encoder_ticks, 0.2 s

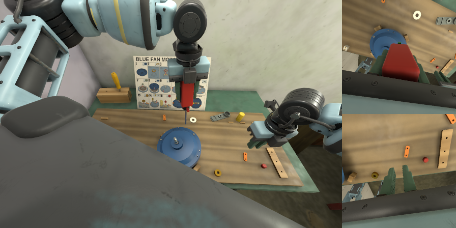R joints 102 37 -95 108 -92 85 -138, 436 -146 150, 0 0 -100, 48 -87 0, 17. L joints 126 37 -100 109 109 -85 101, 423 136 290, 0 -6 -100, 52 -85 5, 45. Torso joints 494. Base. Camera 114 35 573, 57 30 -77, 46 -89 0
3211,2466,966,3274,996,3010,481,17,3481,2466,908,3283,3291,1086,3201,45,494,0,0,2048

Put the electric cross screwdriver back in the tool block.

3209,2466,965,3273,996,3010,479,17,3516,2513,892,3250,3310,1015,3111,35,493,0,0,2048
